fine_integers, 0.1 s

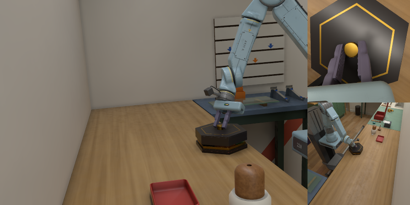R 487 -67 79, 45 42 -79, 69 -73 0, 22. Camera 827 1020 404, -10 -97 -20, -99 12 -7
48690,-6650,7944,-25649,-10189,-8857,2250

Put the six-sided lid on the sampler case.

48691,-6651,7471,-25583,-10294,-8832,43
